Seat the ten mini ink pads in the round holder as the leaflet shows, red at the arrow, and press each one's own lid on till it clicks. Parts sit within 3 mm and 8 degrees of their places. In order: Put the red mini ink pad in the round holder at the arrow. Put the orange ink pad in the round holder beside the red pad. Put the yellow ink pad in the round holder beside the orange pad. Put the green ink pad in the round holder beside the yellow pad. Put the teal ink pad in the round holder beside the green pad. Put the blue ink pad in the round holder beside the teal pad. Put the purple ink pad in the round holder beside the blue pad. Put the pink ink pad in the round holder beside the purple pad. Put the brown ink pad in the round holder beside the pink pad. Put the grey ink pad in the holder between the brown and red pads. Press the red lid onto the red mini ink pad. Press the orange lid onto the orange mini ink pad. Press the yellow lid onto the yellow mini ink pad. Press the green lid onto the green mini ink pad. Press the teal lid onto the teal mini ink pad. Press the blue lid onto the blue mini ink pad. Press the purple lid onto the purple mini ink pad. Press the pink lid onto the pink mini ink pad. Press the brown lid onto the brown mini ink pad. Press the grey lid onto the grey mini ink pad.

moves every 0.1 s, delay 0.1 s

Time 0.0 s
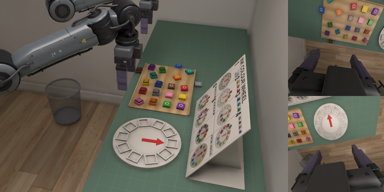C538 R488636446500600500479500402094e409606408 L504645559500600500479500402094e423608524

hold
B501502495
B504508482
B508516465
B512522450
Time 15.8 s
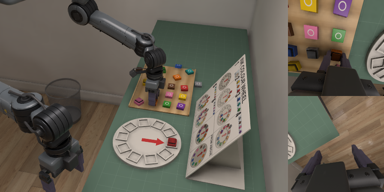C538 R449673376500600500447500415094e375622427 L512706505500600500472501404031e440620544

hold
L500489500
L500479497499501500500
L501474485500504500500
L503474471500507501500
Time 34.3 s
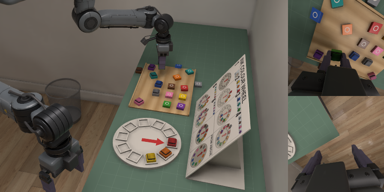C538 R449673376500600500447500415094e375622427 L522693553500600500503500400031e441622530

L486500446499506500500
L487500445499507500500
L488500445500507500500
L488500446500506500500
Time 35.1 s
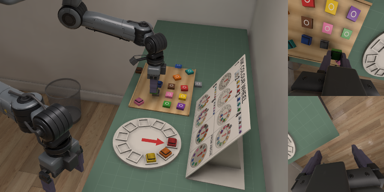C538 R449673376500600500447500415094e375622427 L511693505500600501484501401031e433620537

L487500446500507500500
L488499446500506500500
L488500446499506500500
L487500445499506501500
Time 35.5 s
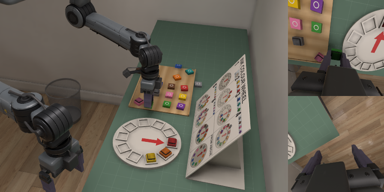C538 R449673376500600500447500415094e375622427 L506693481500600501475501403031e442622537

L487500446500506501500
L488499446500506500500
L488500446499507500500
L487501446499506500500
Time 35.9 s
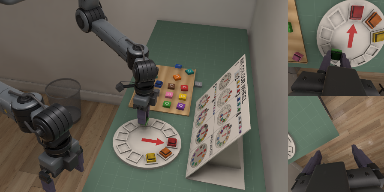C538 R449673376500600500447500415094e375622427 L501693457500600501466501406031e452623527

L487502446499506500500e524498466
L489505450499506500500
L491508458500506500500
L493512472500505500500
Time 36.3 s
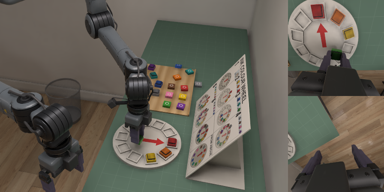C538 R449673376500600500447500415094e375622427 L496695434500600500457500410031e462621512

L496513484499504500500
L499509494
L500503499500501500500
hold
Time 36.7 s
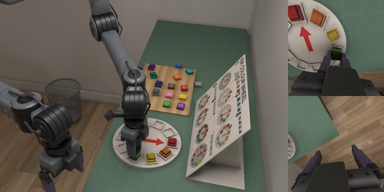C538 R449673376500600500447500415094e375622427 L494699428500600500453500412031e465620509

hold
L500503500
L500505500
L499506500
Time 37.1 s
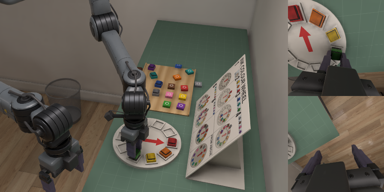C538 R449673376500600500447500415094e375622427 L494700428500600500452500412031e465620508

L499506500
L500506501
L501505501
hold
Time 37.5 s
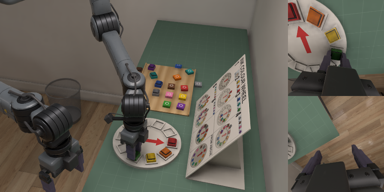C538 R449673376500600500447500415094e375622427 L494703428500600500452500412031e466620508

L500501499
hold
hold
L500500500500500500515
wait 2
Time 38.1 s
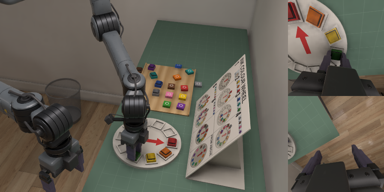C538 R449673376500600500447500415094e375622427 L494703428500600500452500412031e466620508

hold
hold
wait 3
L500490501
L501480505
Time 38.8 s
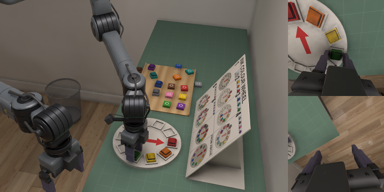C538 R449673376500600500447500415094e375622427 L494703428500600500452500412046e465620508

L504481522500496500500
L506487539500493500500
L507493550500491501500
L508498552500491501500
